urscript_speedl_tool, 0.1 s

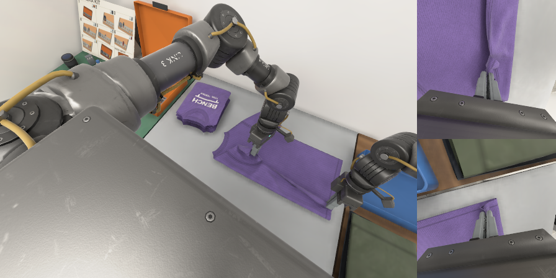R 429 671 136, -15 95 -26, -47 -30 -83, 3. L 185 653 334, -12 96 -25, -71 -26 -65, 4. Base. Camera 711, 0 86 52, 100 0 0

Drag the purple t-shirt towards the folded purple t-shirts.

speedl(in_tool([-0.001, 0.005, 0.012, -0.06, 0.00, 0.01]), a=5) # right
rq_move(254) # right
speedl(in_tool([-0.009, -0.022, 0.037, -0.08, -0.01, 0.19]), a=5) # left
rq_move(254) # left
set_base([0.000, 0.000, 0.00])
